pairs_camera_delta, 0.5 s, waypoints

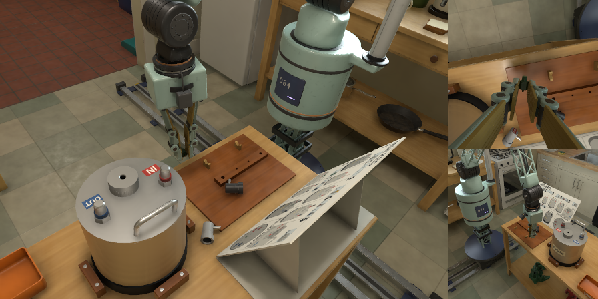R -108 -1 869, 0 74 67, 91 -27 31, 17. Camera 720, 9 -72 -69

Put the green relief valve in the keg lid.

position x=-13 y=-37 z=-95 rotation rx=-26.6 ry=+22.3 rz=-11.6 grip=-17
